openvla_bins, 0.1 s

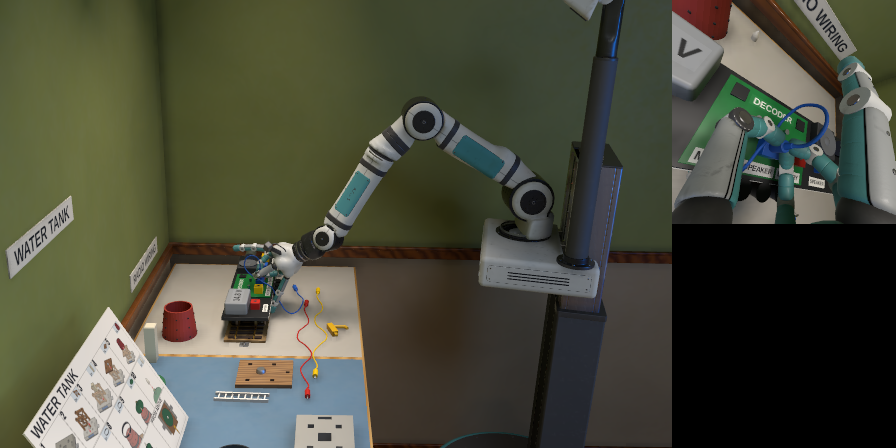R -226 143 2004, -82 42 40, 33 -23 92, 7, tips 0 -12 131, 93 -30 144, 8 8 130, -4 10 132, -107 -35 134. Base. Camera 902, 3 -94 -33

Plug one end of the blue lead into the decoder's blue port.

128 129 128 126 129 128 0 128 128 128 128 128 128 128 128 128 128 128 128 128 128 128 128 128 128
